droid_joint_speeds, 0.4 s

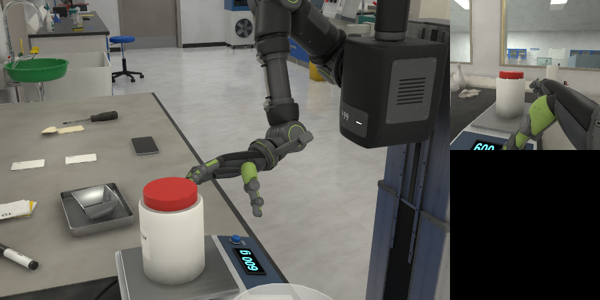R joints 135 -5 37 127 11 66 19, 457 134 153, 42 66 -63, 90 -19 40, 83, tips 16 -18 107, 25 115 100, 7 117 105, -12 116 101, -33 110 80. Torso joints 779. Camera 673 854 533, -27 -89 -35, -96 30 -1

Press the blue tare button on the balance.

[0.52, -0.10, 0.09, 0.24, 0.26, -0.53, -0.55, 0.00, 0.000, 0.000, 0.000, 0.000, 0.000, 0.000, 0.000, 0.000, 0.000, 0.000, 0.000, 0.000, 0.000, 0.000, 0.000, 0.000]
